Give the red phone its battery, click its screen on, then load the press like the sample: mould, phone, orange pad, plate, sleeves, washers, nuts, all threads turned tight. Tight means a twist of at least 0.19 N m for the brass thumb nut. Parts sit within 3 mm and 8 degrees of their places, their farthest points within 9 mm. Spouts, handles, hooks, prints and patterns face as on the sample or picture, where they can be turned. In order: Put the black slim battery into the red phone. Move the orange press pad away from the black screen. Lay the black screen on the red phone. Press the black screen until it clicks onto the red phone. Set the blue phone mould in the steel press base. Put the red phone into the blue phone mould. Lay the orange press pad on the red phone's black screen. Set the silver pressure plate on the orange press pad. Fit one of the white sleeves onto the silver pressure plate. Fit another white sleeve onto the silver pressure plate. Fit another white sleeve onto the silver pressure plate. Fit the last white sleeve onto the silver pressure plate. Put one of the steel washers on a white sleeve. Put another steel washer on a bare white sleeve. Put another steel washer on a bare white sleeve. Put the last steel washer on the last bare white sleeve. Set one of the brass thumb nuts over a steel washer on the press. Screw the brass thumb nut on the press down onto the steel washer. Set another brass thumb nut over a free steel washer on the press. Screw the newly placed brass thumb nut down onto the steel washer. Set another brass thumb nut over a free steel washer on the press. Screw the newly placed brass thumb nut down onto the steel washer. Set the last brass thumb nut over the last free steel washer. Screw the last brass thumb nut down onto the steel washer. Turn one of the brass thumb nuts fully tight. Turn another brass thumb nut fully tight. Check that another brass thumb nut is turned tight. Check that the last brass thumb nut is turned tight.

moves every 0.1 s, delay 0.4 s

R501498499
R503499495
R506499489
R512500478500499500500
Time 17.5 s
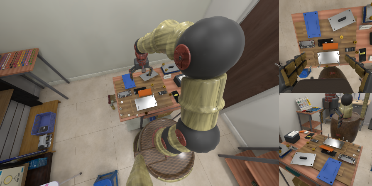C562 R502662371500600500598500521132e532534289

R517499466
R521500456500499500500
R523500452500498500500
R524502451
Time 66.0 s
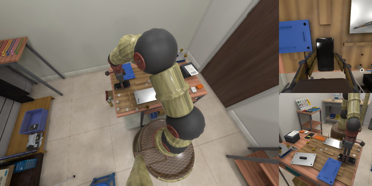C562 R462681367501600500527500404072e511545301

R501495500
R501491499
R501489499
R501490499
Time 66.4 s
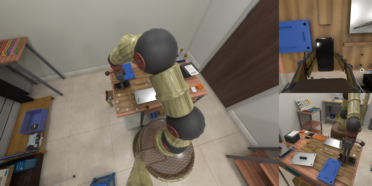C562 R462681367501600500527500404074e511545301

hold
hold
hold
R502498499500500500460
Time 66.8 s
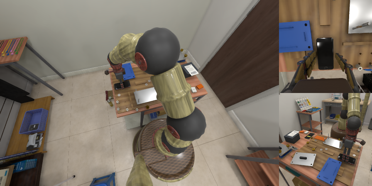C562 R462678366501600500527500404074e512544300

R502498499500500500460
R501498499500500500460
hold
R501498499500500500460
R501498499500500500463
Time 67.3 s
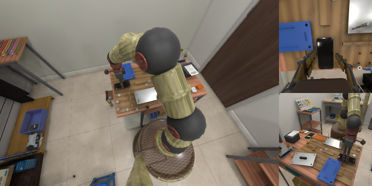C562 R462677367501600500527500404074e512544300

hold
hold
hold
hold
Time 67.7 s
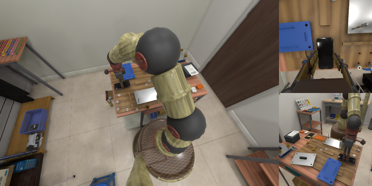C562 R462677366501600500527500404052e512544300

R501500500
R502503500
R502505499
R501505499
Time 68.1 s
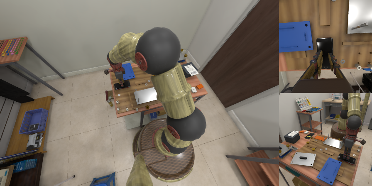C562 R462677366501600500527500404024e512544300

R501504499
R501504499
R501506499
R501508499
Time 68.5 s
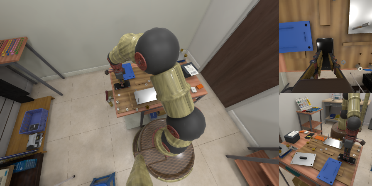C562 R462679367501600500527500404024e512545300

R501511499
R501513499
R502514499
R502516499
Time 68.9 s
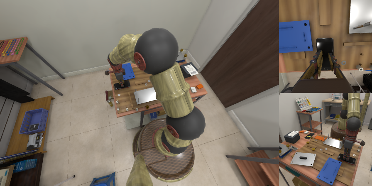C562 R461680367501600500527500404024e511545301

R502517499
hold
hold
R502511498
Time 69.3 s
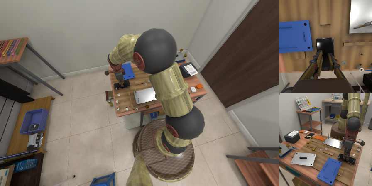C562 R461680368500600500527500404024e510546303

R502505498
R502499498
R502494498500500500540
R502493498501500501540
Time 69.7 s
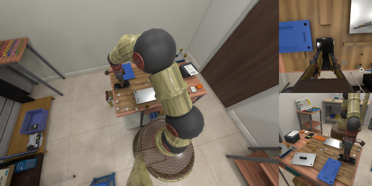C562 R461680368500600500527500404024e509546304

R502493498501500501540
R502496498500500500540
R501498499500500500540
R500499500500500500540
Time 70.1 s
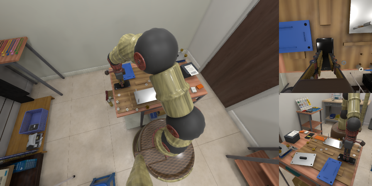C562 R462679367501600500527499404024e511545301

R501498499500500500540
R501498499500500500540
R502498499500500500540
R501499499500500500540
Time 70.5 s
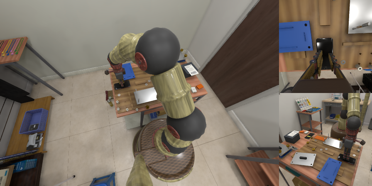C562 R462678367500600500527500404024e512544300

hold
hold
hold
hold
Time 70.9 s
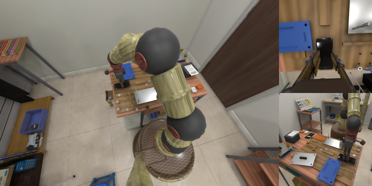C562 R462678366501600500527500404047e512544300

hold
R501500500
R501502500
R501504500
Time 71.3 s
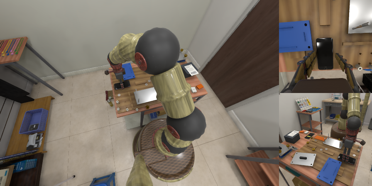C562 R462679366501600500527500404074e512544300

R501504499
hold
hold
hold
R501498500500500500490
